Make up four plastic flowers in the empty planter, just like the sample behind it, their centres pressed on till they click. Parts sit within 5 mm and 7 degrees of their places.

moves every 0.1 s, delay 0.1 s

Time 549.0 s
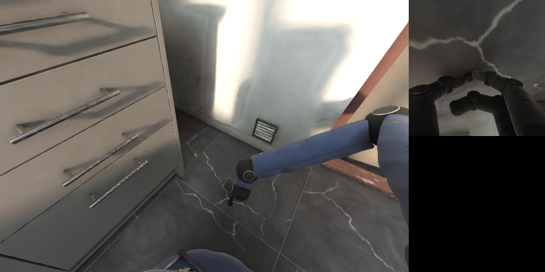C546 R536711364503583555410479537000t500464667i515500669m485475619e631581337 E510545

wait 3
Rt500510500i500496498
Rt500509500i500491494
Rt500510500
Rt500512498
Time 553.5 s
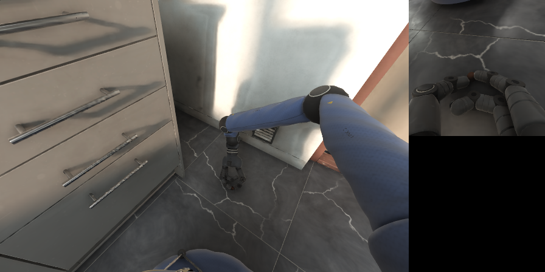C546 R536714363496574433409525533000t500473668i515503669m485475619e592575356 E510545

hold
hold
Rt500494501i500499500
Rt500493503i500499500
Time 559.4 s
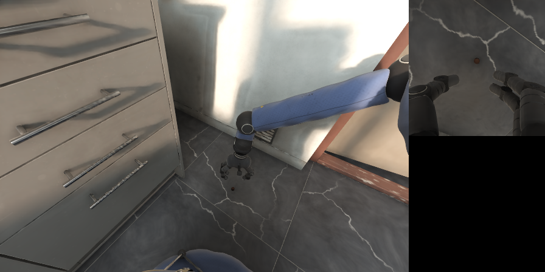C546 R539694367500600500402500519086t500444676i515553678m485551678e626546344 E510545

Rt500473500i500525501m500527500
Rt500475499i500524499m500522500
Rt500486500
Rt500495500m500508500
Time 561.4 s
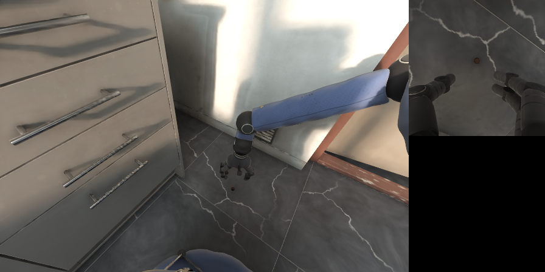C546 R539694367500600500402500519071t500445677i515539669m485538668e626546344 E510545

Rt500511491i500490494m500490495
Rt500512486i500491498m500491498
Rt500511484i500494499
Rt500511490i500495500m500495500
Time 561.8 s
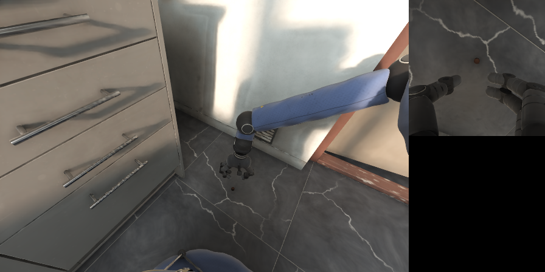C546 R539694367500600500402500519047t500458669i515528660m485527661e626546344 E510545

Rt500508495i500496500m500497500
Rt500507499
Rt500505500
Rt500506500
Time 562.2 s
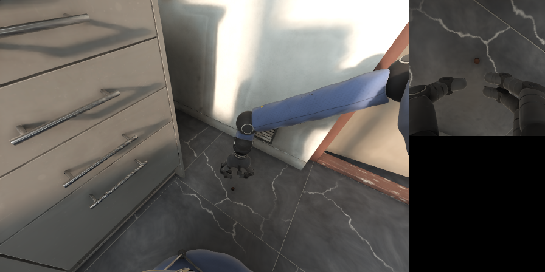C546 R539694367500600500402500519030t500470658i515522660m485523660e626546344 E510545

Rt500503499m500499499
Rt500505498i500497498m500496498
Rt500501500i500499500m500499500
Rt500503499i500498499m500498499
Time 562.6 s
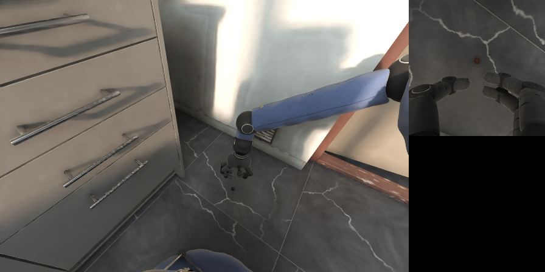C546 R539694367500600500402500519022t500476657i515521659m485520659e626546344 E510545

Rt500500501i500502501m500502501
hold
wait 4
R500509496
R500519491
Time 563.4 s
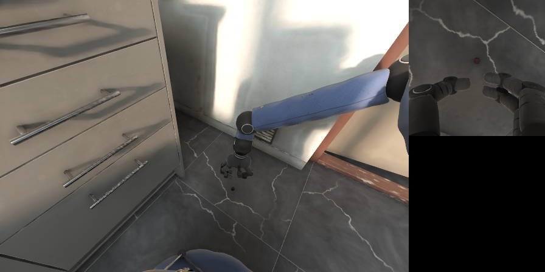C546 R539696366500600500402500519023t500477658i515522660m485522660e626547344 E510545

R499527487
R499527488501500499500
R499528488
R499527488e497523501
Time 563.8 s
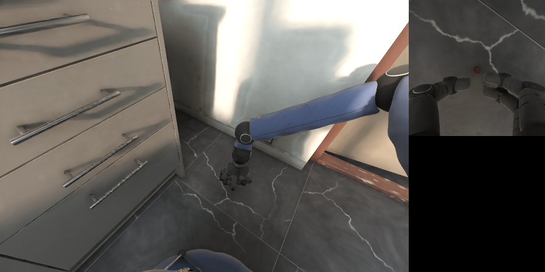C546 R539707361500600500402500519023t500477658i515522660m485522660e625557344 E510545

R500522492e497516501
R500515496
R500509499
R499508499500501500500
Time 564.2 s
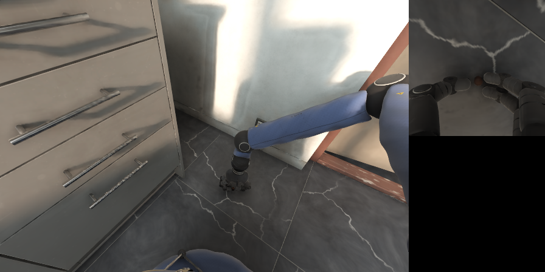C546 R539715359500600500402500519023t500477658i515522660m485522660e624562345 E510545

R500504500
hold
R500500500
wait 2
R500501500
R500502500
Rt500500501
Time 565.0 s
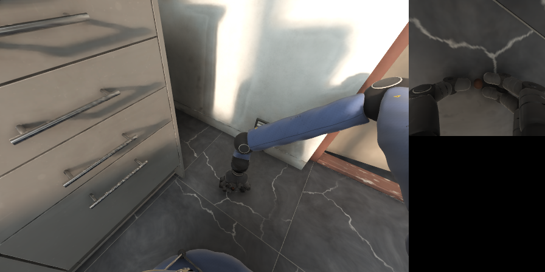C546 R539716359500600500402500519023t500477658i515522660m485522660e624563345 E510545

hold
hold
Ri500500501m500501501
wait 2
R500501500t500505501i500496501m500496501
R500500500
Rt500505500i500495500m500495500
Rt500504500i500495500m500494500
Ri500495500m500495500
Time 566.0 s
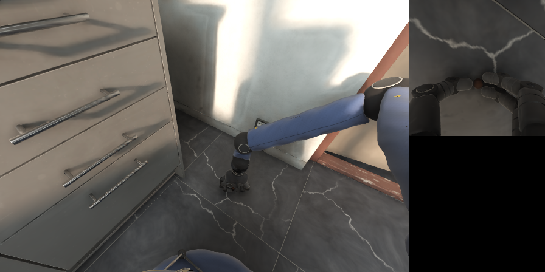C546 R539716359500600500402500519015t500481659i515518660m485518660e624563345 E510545

Rt500503500i500495500m500495500
Rt500504500i500495500m500495500
Rt500499500i500495500m500499500
Ri500495500
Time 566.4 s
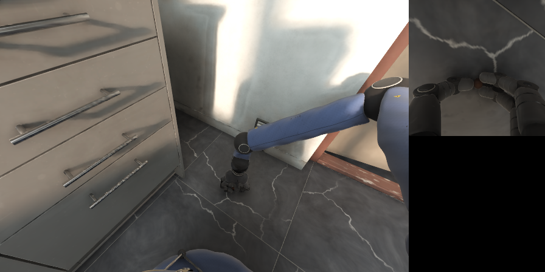C546 R539716359500600500402500519008t500483659i515513660m485514661e624563345 E510545

Ri500495500
Rt500502499i500500499m500499499
Rt500504499i500500499m500498499
R501500500i500499499m500497499
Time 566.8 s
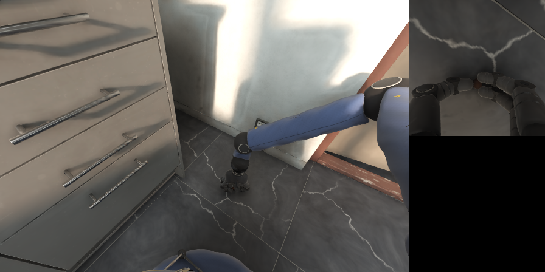C546 R539716359500600500402500520008t500482658i515511660m485514660e624563345 E510545

R500496500t500504499
R500492500i500497499
R500488500m500496499
R500488500m500496498
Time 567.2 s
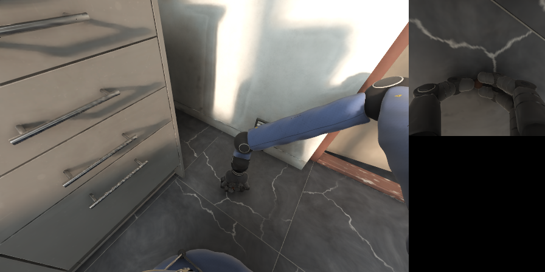C546 R539714359500600500402500520006t500484658i515510660m485514660e624561344 E510545

R500489500
R500490500
R500493500
hold
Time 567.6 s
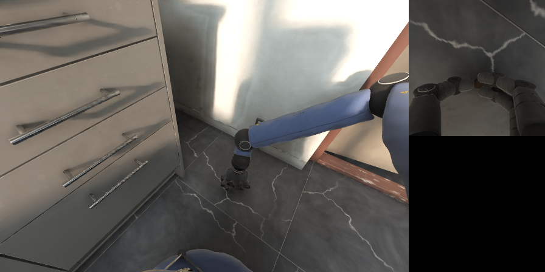C546 R539710359500600500402500519005t500484658i515510660m485513660e625559344 E510545

hold
R500489500500498500500e502491500
R500478500500496500500e502482500
R500469500500495500500
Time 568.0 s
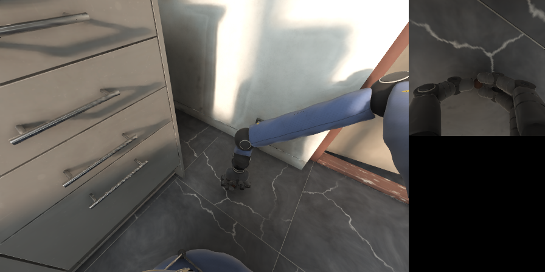C546 R539707359500600500402500518005t500484658i515510660m485513660e625555344 E510545

R500468498500495500500
R499468496500493500500
R498472495500490499500
R498481494500487499500e497483501
